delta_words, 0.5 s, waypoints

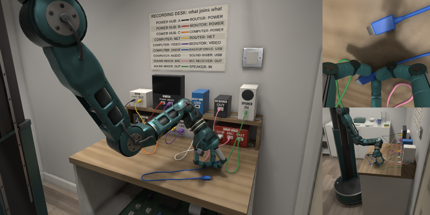R 183 422 702, 27 96 4, -59 14 79, 13, tips 0 -18 137, 7 4 131, -15 9 137. Base. Camera 430, -1 26 97, 100 2 0

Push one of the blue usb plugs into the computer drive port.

R left 1 up 26 tipaway 0 close 13t500507495i500500500m511493493 B500500500
